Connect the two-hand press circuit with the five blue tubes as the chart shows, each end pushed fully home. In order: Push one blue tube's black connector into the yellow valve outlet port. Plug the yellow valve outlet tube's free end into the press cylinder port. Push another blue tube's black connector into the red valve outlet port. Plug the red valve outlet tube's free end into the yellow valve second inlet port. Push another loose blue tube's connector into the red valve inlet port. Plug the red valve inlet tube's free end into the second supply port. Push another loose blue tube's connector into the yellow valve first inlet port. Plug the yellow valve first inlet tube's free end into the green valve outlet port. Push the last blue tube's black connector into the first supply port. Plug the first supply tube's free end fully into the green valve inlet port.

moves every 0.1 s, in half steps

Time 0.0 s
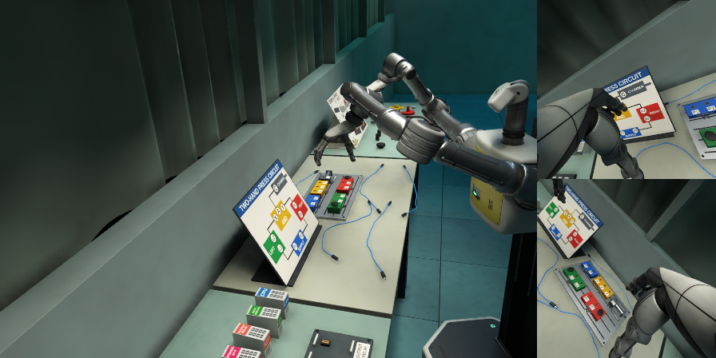C524 R600643731501600500400501496104t509490633i525612635m507613635r489613631e681654758 L549651626500600500600500504104t509510633i525388635m506387635r489387631e599610543

R503498497 L503498497
Li499500500m500502500
Li497500500m499521498r499511501
Li494500500m498547484r499545493
Li493500500m500557458r500562468
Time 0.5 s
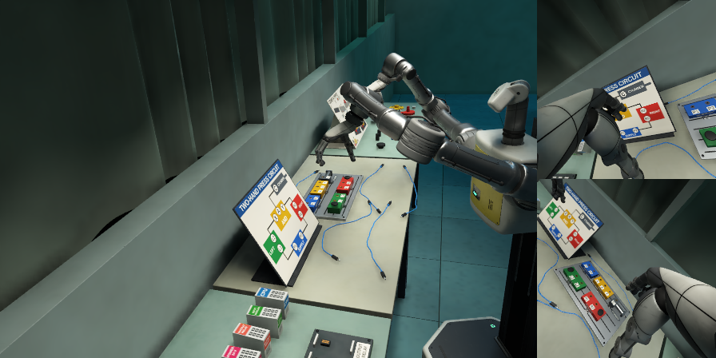C524 R600643731501600500400501496104t509490633i525612635m507613635r489613631e681654758 L549651626500600500600500504093t509510633i521388635m505414631r488407632e599610543

L503498499m502539455r501551444
Lm502515470r502522452
Lm501503488
Lm500501493r500499492
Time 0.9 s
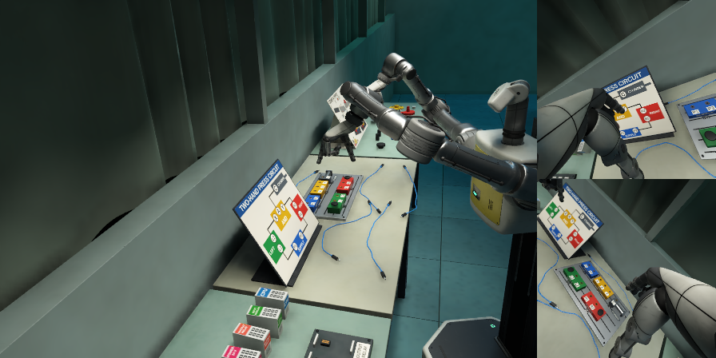C524 R600643731501600500400501496104t509490633i525612635m507613635r489613631e681654758 L549651626500600500600500504073t509510633i517389635m507453585r489457574e599610543

Lm500500495
Ri499500500m500498500
Ri497500500m499479498r500489501
Ri494500500m498453484r499455493
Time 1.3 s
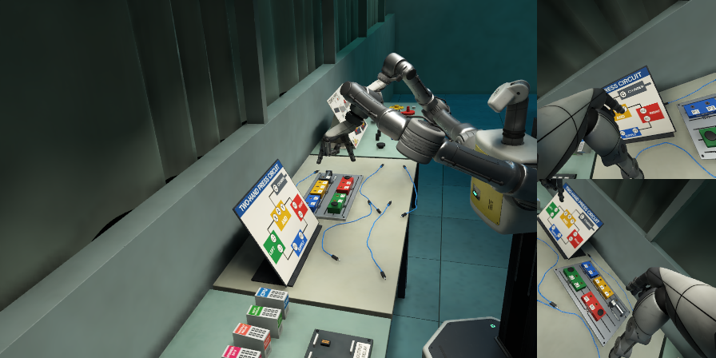C524 R600643731501600500400501496103t509490633i524612635m506605635r489610632e681654758 L549651626500600500600500504073t509510633i517389635m507453580r489456571e599610543

Ri493500499m500443458r499438468
Rm501461455r500450443
Rm502485469r500479452
Rr501496479
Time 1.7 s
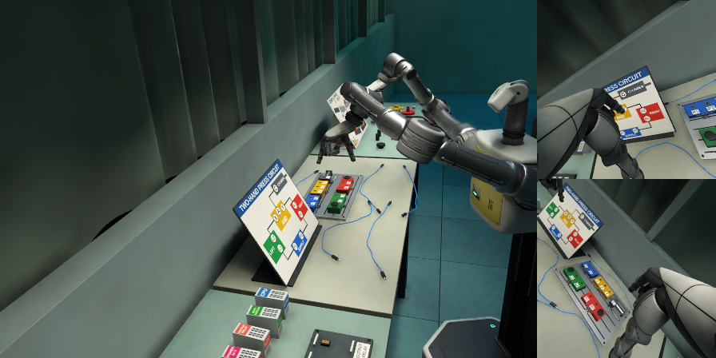C524 R600643731501600500400501496074t509490633i517612634m506547587r488543578e681654758 L549651626500600500600500504073t509510633i517389635m507453580r489456571e599610543

Rm500499494r501500493
Rm500500496r501500497
Rm500500497
R499498497
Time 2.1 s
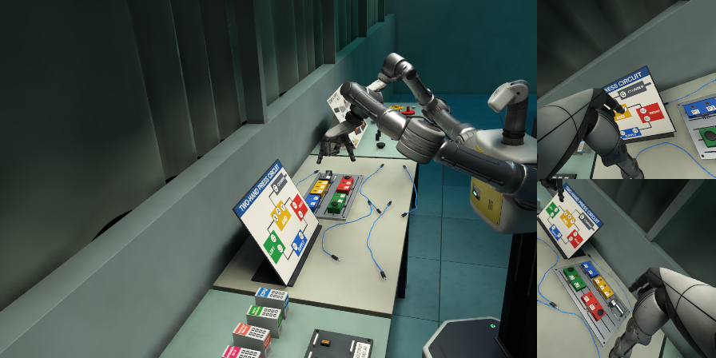C524 R600643731501600500400501496073t509490633i517612634m507547581r489543572e681654758 L549651626500600500600500504073t509510633i517389635m507453580r489456571e599610543

R493502496497502501500
R485506493e494502500
R480512491496504501500e487506500
R470514490494504500500e481508500
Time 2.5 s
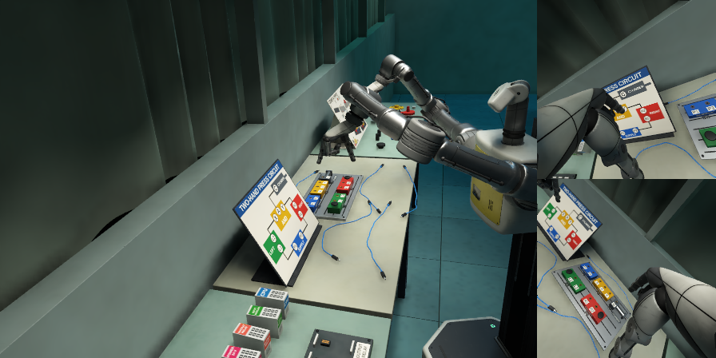C524 R596645730500600498400500498073t509490633i517612634m507547581r489543572e680655758 L549651626500600500600500504073t509510633i517389635m507453580r489456571e599610543

R462518487491504501500e479508499
R457522483491506503500e477508499
R454526480491508503500e475508498
R449530476489508503500e467512497
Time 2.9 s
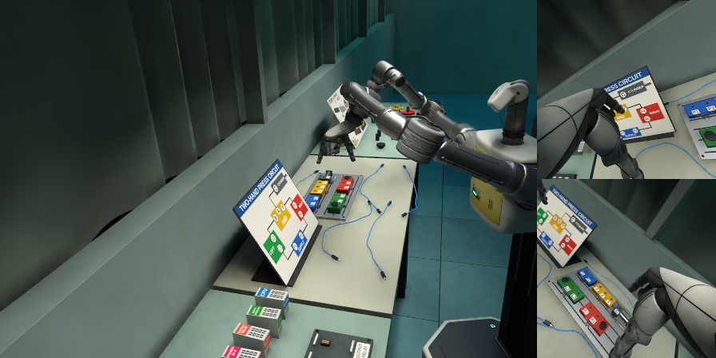C524 R586650726500600491400500502073t509490633i517612634m507547580r489543572e675656758 L549651626500600500600500504073t509510633i517389635m507453580r489456571e599610543

R442534472489508503500e461510495
R437536468489508503500e460510495
R436538466489508503500e460508493
R435538461489508503500e460504493 Le499502504
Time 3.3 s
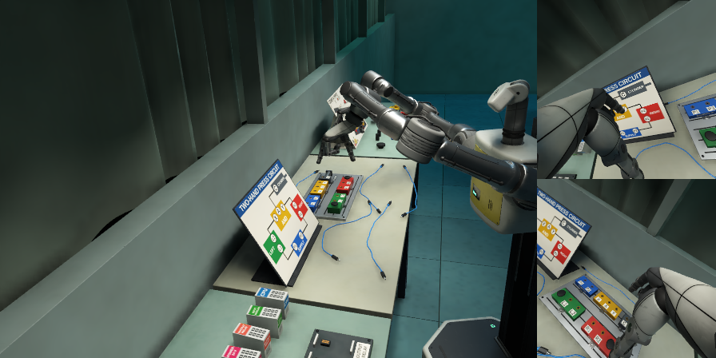C524 R572658720499598482400500508073t509490633i517612634m507547580r489543572e666657757 L549651626500600500600500504073t509510633i517389635m507453580r489456571e599611543

R434542459489508503500e454504491
R433542454491508503500e456504492
R436546451491508503500e453504489
R438544452492508504500e459500490
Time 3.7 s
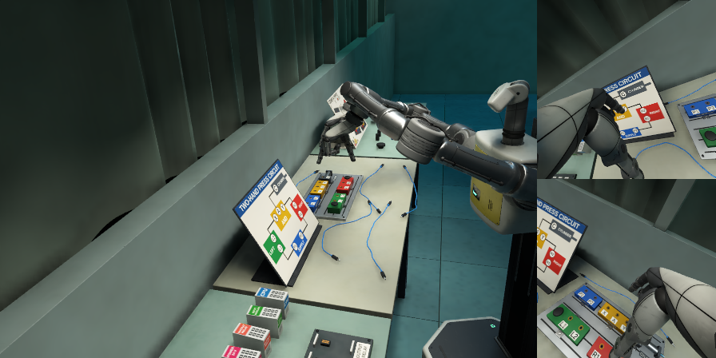C524 R559667712498597476401501513073t509490633i517612634m507547580r489543572e657657755 L549651626500600500600500504073t509510633i517389635m507453580r489456571e599610543

R441546451492508504500e460496489
R445544450492506504500e456492485
R451544452494504504500e462492487
R456540456496504505500e463484485
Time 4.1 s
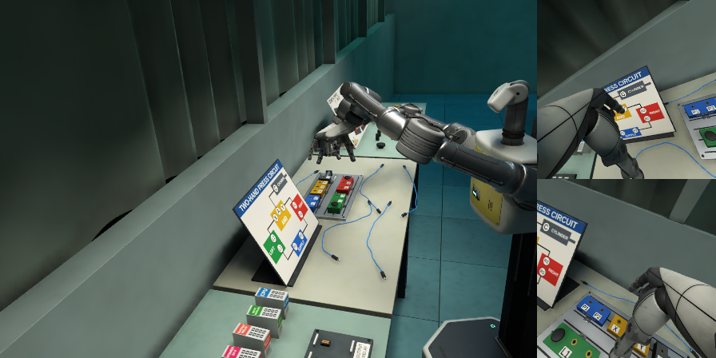C524 R544679700496596471402501518073t509490633i517612634m507547580r489543572e648654752 L549651626500600500600500504073t509510633i517389635m507453580r489456571e599610543

R462540458497504503500e467484487
R467538461497504503500e465482484
R472536465e469482485
R477534469499502502500e473482487
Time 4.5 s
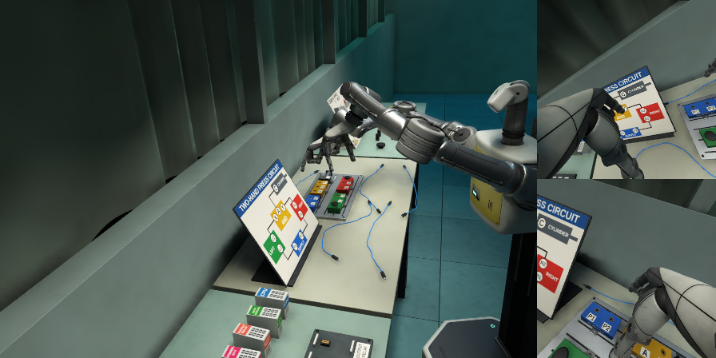C524 R536688692494595469402500521073t509490633i517612634m507547580r489543572e641650749 L549651626500600500600500504073t509510633i517389635m507453580r489456571e599610543

R481532475501502503500e473478485
R486528480501502503500e477478486
R489522484e482484490
R492520487499502502500e484486490
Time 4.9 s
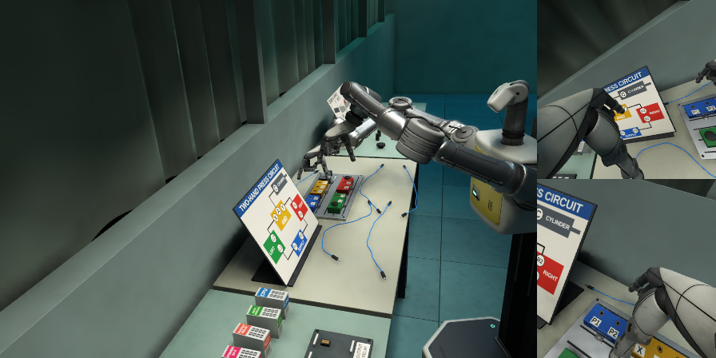C524 R532695688493595470402499522073t509490633i517612634m507547580r489543572e637645746 L549651626500600500600500504073t509510633i517389635m507453580r489456571e599610543

R494518492e488486492
R496514494e490486492
R497512495e488490492
R499508496502500501500e488492492
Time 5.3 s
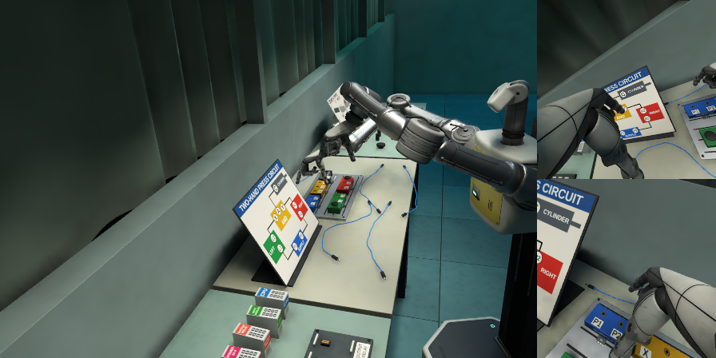C524 R530699686492595469403499522073t509490633i517612634m507547580r489543572e635641745 L549651626500600500600500504073t509510633i517389635m507453580r489456571e599610543

R501504496e493496496
Re493498496
R501498498
hold
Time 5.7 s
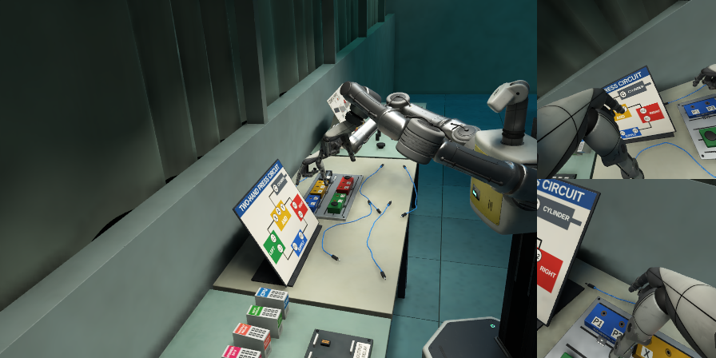C524 R530700686492595470403499522074t509490633i517612634m507547580r489543572e634640744 L549651626500600500600500504073t509510633i517389635m507453580r489456571e599610543

hold
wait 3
R505496497
hold
R503496497
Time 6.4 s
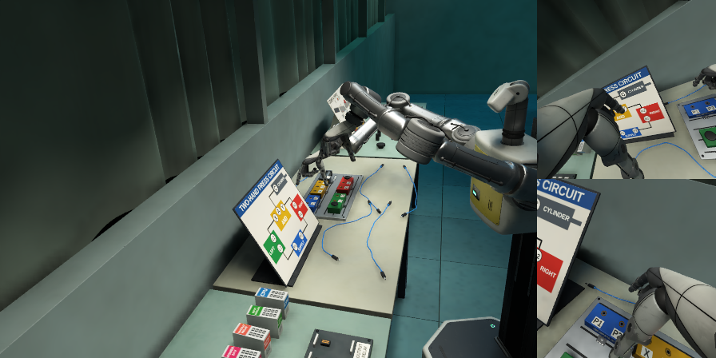C524 R530700686492595470403499522074t509490633i517612634m507547580r489543572e634640744 L549651626500600500600500504073t509510633i517389635m507453580r489456571e599610543

hold
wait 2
R491498490t501505501i500491502
R477500480t501509501i499488502
R460508470t502511501i500487501
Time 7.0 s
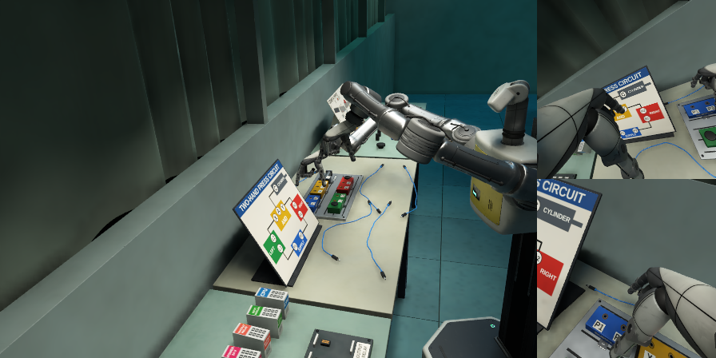C524 R528700684492595470403499522064t510495634i516604636m507547580r489543572e631641743 L549651626500600500600500504073t509510633i517389635m507453580r489456571e599610543

R449516462501502503500t502510500i500489498
R444522460t502509499i500490495
R444528460t502509495i500491492e437522456
R444532460t502509492i500491490e441524455
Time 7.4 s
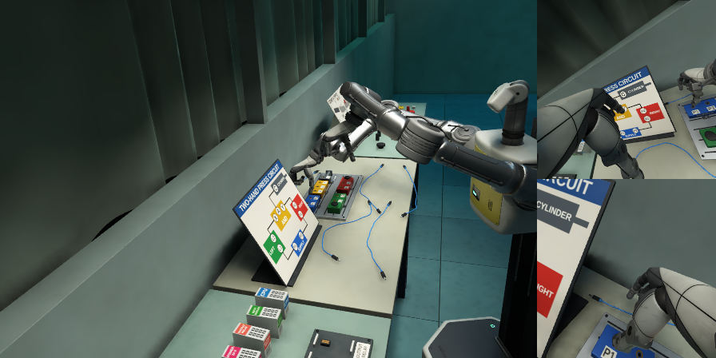C524 R515705676491595470403498523043t512509633i516589630m507547580r489543572e619646735 L549651626500600500600500504073t509510633i517389635m507453580r489456571e599610543

R446534461t502509490i500491493
R451538464t502509493i501491497
R456538468t502510496i501490499
R468532477t502508499i501495500
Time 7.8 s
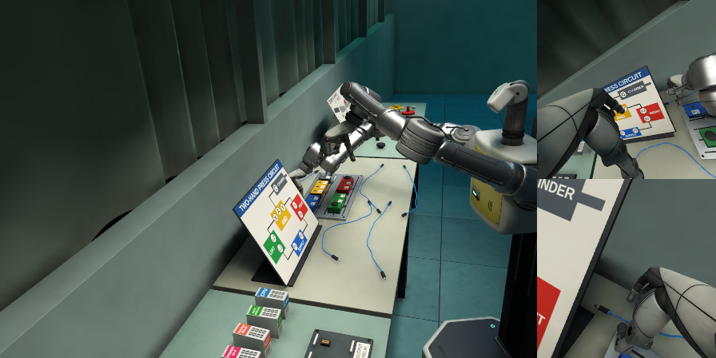C524 R503714669491595470403498523024t515521623i517576623m507547580r489543572e608652725 L549651626500600500600500504073t509510633i517389635m507453580r489456571e599610544

R482522485i501495500
R494510494t500504500
R499500496t501504500i500497500
Rt501505500
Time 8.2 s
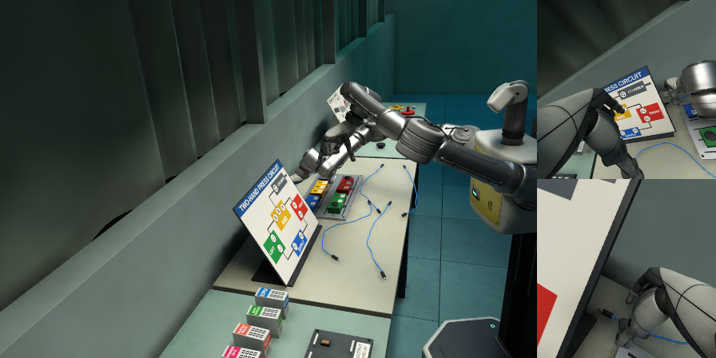C524 R501717667491595471403498523015t516527622i518571624m507547580r489543572e606655723 L549651626500600500600500504073t509510633i517389635m507453580r489456571e599610544

Rt500504499i500495499m500500499r500500499
R503500497t500501500i500499500m500501500r500500499
R500510487500502500500i500501500r500500501
R495520477500504500500m500500501r500500501
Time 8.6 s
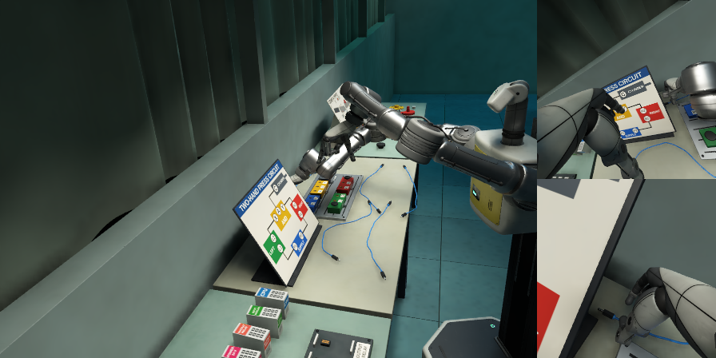C524 R500718666491595471403498524012t516530622i518570623m507547580r489543571e605656722 L549651626500600500600500504073t509510633i517389635m507453580r489456571e599610543

R492530472500506500500
R493534470500506500500
R496530480
R501522490t500501500
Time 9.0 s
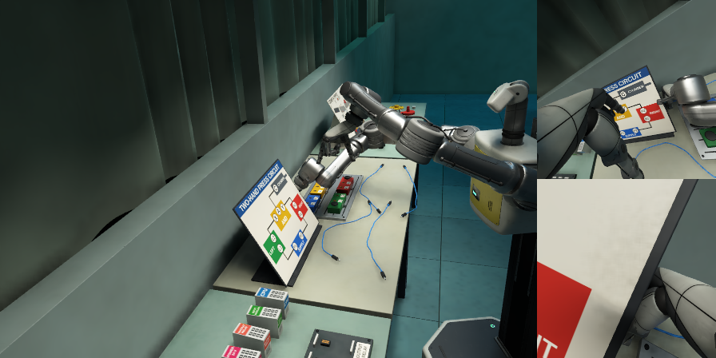C524 R498725661490595471404498527013t516530622i518571623m507547581r489543572e602662718 L549651626500600500600500504073t509510633i517389635m507453580r489456571e599610544

R504514495
R503506499
R501502498
hold
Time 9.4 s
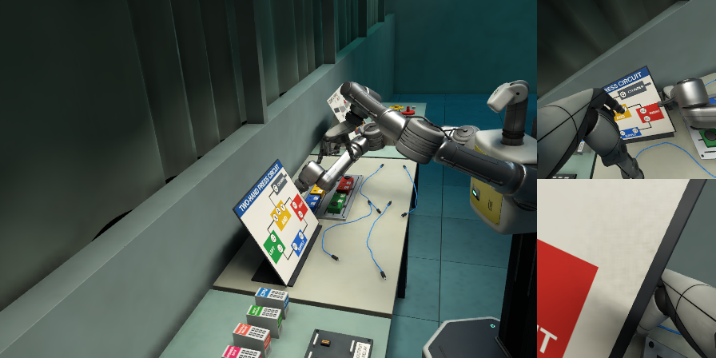C524 R498728660490595471404498527012t516531622i518571623m507547581r489543572e602663717 L549651627500600500600500504073t509510633i517389635m507453580r489456571e599610544

hold
Rt500501500i500499500
Rt501505500i501495500
hold
Rt501504500i500495500
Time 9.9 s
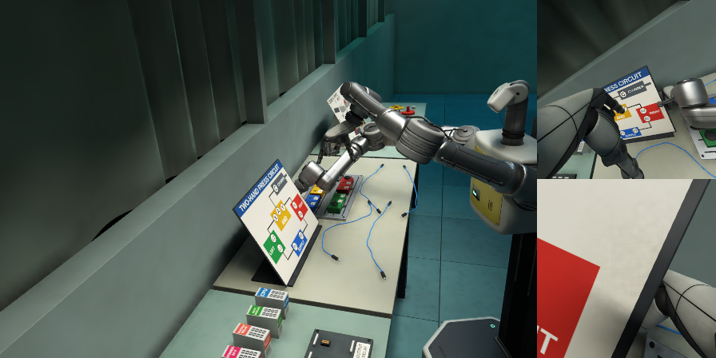C524 R498728660490595471404498527006t517535622i519567624m507547581r489543572e602663717 L549651626500600500600500504073t509510633i517389635m507453580r489456571e599610544

Rt501504500i500495500
Rt501504500i500495500
Rt501504500i501495500
Rt500503499i500497498r500500499
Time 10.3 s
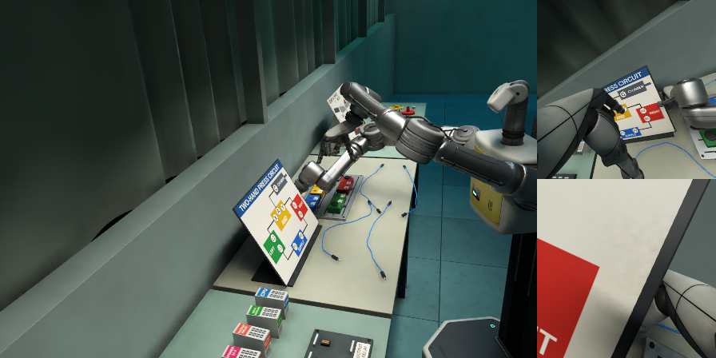C524 R498728660490595471404498527000t518538622i519563624m507547580r489543572e602663717 L549651626500600500600500504073t509510633i517389635m507453580r489456571e599610544

Rt500504499i500496498m500500498r500500498
Rt501505499i501495498m500500497r500500497
R503498499t500505499m500500497
Rm500500498
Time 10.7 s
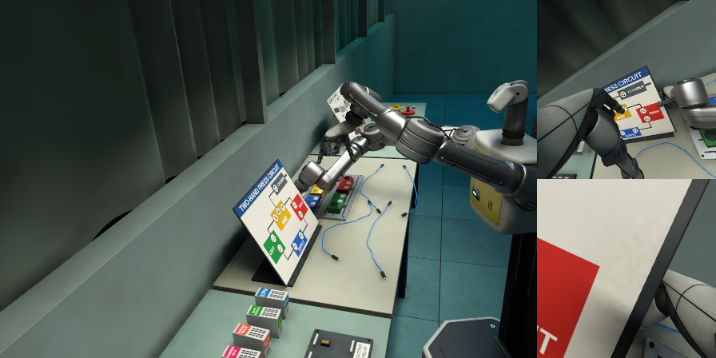C524 R498728660490595471404498527000t518539622i519562624m507547577r489543569e602663717 L549651626500600500600500504073t509510633i517389635m507453580r489456571e599610544

Rr500501499
Rm500500499
R503494499
R503490499e494492494
R503478499
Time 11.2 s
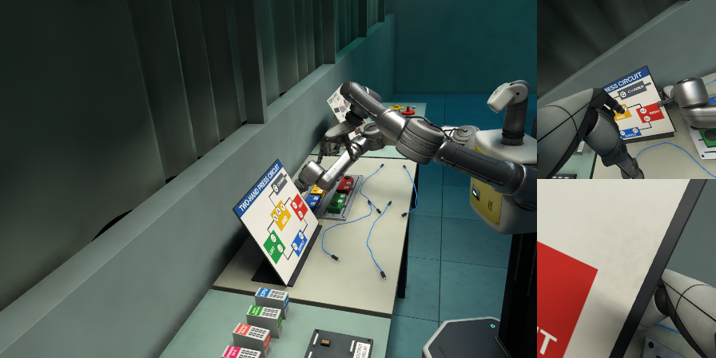C524 R498727660490595471404498527000t518540622i519561623m507547576r489544568e602662718 L549651626500600500600500504073t509510633i517389635m507453580r489456571e599610544

R506464502504496499500t500505498i500496498
R512444508513490498500t500506498i500495498m500500499r500500499
R516428516523482495500i501494498m500501498r500500498
R521426524532474494500t500507497i501493497m500500497r500500497
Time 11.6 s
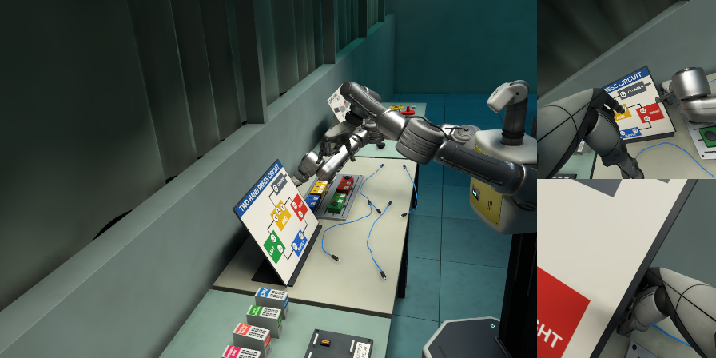C524 R500717663493598479402497520000t518540622i519561623m507547575r489544567e603654719 L549651626500600500600500504073t509510633i517389635m507453580r489456571e599610544

R526430528538466494500t501508497m500500497r500501497e508432501
R530438535543464498500t501509496i502492496m500500498
R535446539544464500500t501510496i502491496
R540456545544466502500t501511496i502490495r500500499
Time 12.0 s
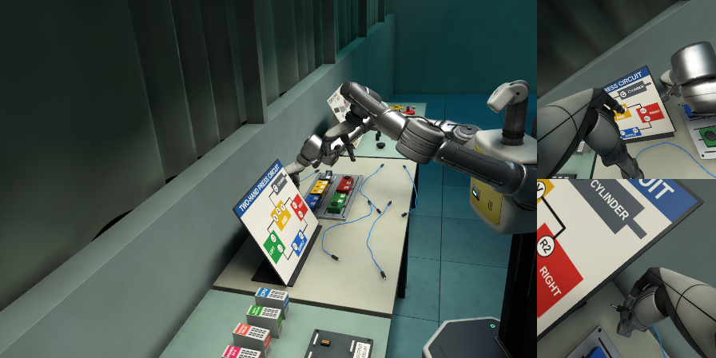C524 R507703672496600509400497492000t518540622i520560623m507547572r489545564e606640721 L549651626500600500600500504073t509510633i517389635m507453580r489456571e599610544

R543462548543466504500t501512496m500500499
R545470549542464508500t501512495i501489494
R546476551543464510500t501513495i501488494
R548482552542464514500t501514494
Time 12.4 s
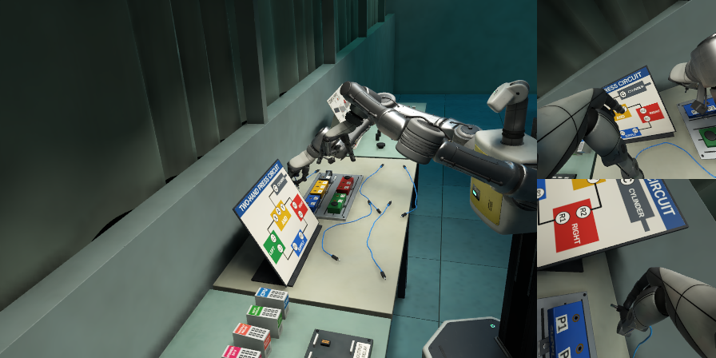C524 R515696685484591538406498465000t518541622i519560623m507547571r489545563e616635730 L549651626500600500600500504073t509510633i517389635m507453580r489456571e599610544

R547490554539464517500t502514493i503487493e557494544
R549498555538464519500t502515493i503486493
R549502555537464523500t502516493i503485492
R545510553534466524500t502516493m500501499
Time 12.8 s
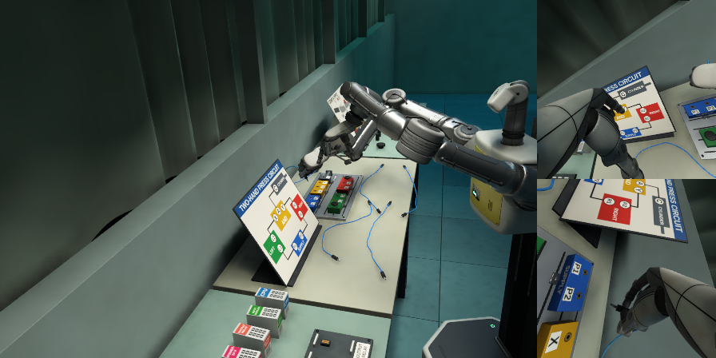C524 R525695698457572555420498440000t518541622i522560624m507547571r489545563e631635741 L549651626500600500600500504073t509510633i517389635m507453580r489456571e599610543

R544516553532466525500t502517492i500484491r500500499
R542522550528464529500t502518492
R541528548527464532500t502519491i499483490m500500499r500501499
R535534546523468531500t503520490
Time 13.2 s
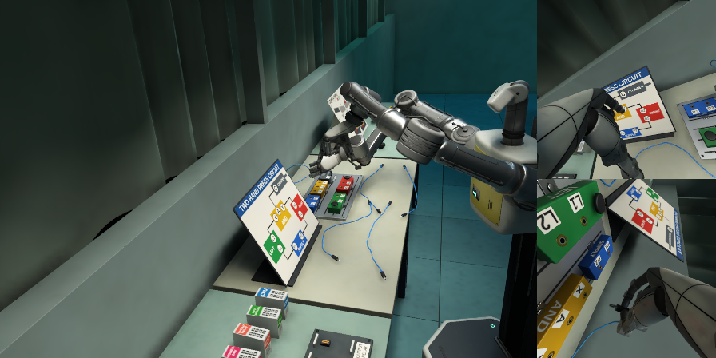C524 R532698709429546553439499421000t518541622i523560624m507548570r489546562e648641751 L549651626500600500600500504073t509510633i517389635m507453580r489456571e599610543

R532542542519472525500t503520490i500482489m500500499r500501499
R525540532512482515500t504521490i502481488m500500499
R516530522504492506500
R506514508501496503500t504522489m500500499r500500499
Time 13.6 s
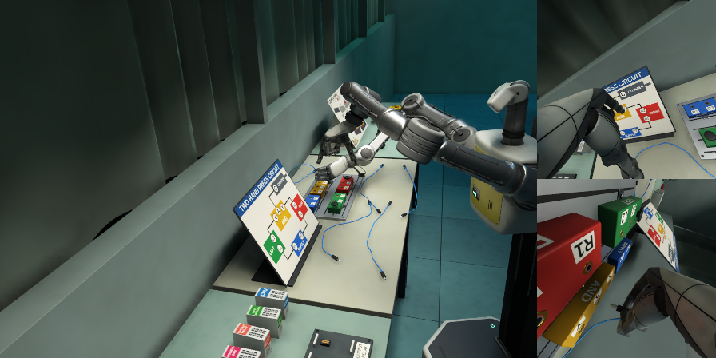C524 R537705716417531546451500413000t518541623i519560623m507548569r489547561e656646754 L549651627500600500600500504073t509510633i517389635m507453580r489456571e599610543

Rt503517492i503485492m500501499
Rt503512495i502491496m500501498r500501498
Rt502511495i501492496
hold
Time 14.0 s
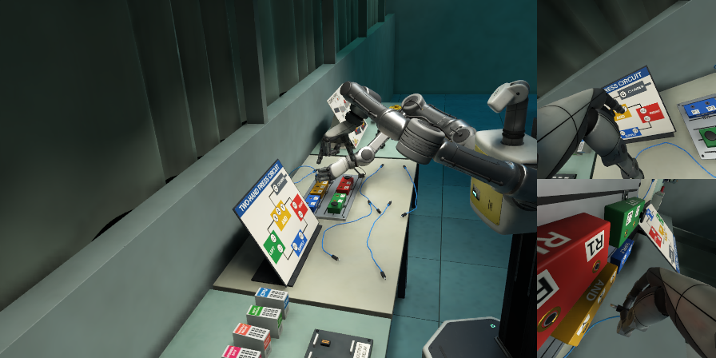C524 R537706716416531546452500412000t518540623i519560624m507549567r489547559e656646754 L549651626500600500600500504073t509510633i517389635m507453580r489456571e599610543

R503498499m500500501r500499501
hold
hold
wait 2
R503502499498500499500
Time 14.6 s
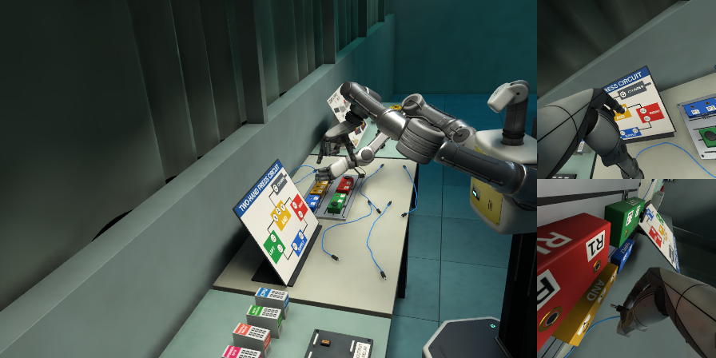C524 R537706716417531546452500412000t518541622i519561624m507549568r489546560e656646754 L549651626500600500600500504073t509510633i517389635m507453580r489456571e599610543

R504508499497500497500
R504512499
R503514499499498497500
R503512499
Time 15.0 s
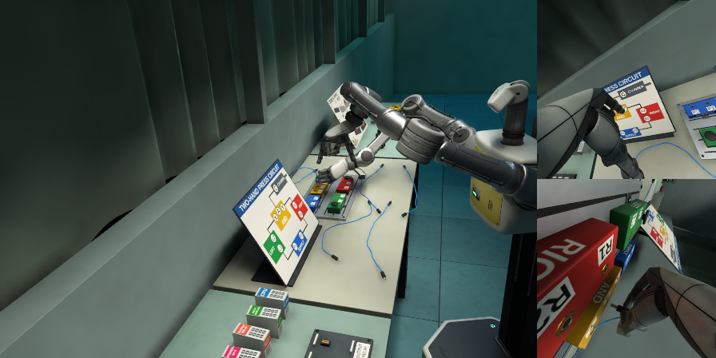C524 R538709716417533544453500412000t518541622i519561624m507549568r489546560e656648754 L549651626500600500600500504073t509510633i517389635m507453580r489456571e599610543

R503510499
R503510499
R501508498
R501506496
